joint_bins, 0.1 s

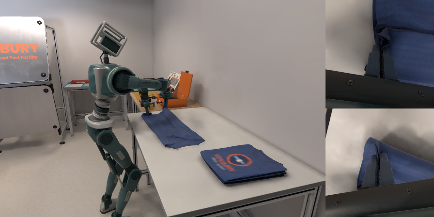R joints 80 -2 -90 52 -97 81 27, 548 39 79, 1 5 -100, 44 -90 -4, 4. L joints 81 27 -109 113 -116 74 77, 380 73 25, 15 2 -99, -26 -96 -6, 4. Torso joints 422. Base. Camera -433 -1458 581, 51 81 -28, 84 -54 -1

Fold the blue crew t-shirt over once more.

129 128 126 128 125 126 126 13 128 128 128 128 128 128 128 0 128 128 128 128
